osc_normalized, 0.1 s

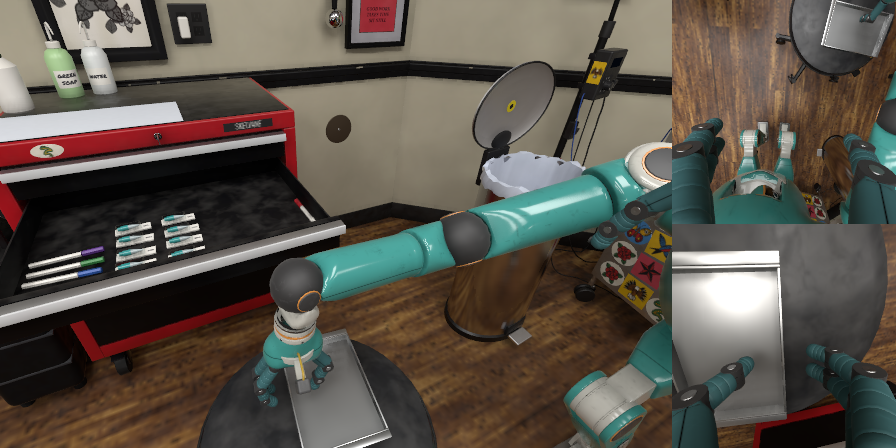R 746 -333 545, 9 -2 -100, 99 -13 9, 56, tips 0 -42 145, 12 32 147, -12 32 147. L 433 -75 885, 0 0 -100, 0 -100 0, 126, tips 0 75 145, 12 -74 147, -12 -74 147. Camera 834 -2 1105, -37 -74 -56, -90 44 2

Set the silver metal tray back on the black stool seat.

[0.000, -0.003, 0.109, 0.000, 0.000, 0.000, 0.20, 0.000, 0.005, -0.006, 0.000, 0.000, 0.000, 0.000, 0.000, 0.000, 0.000, 0.000, 0.000, 0.000, 0.000, 0.000, -1.00, 0.000, 0.000, 0.000, 0.000, 0.000, 0.000, 0.000, 0.000, 0.000]
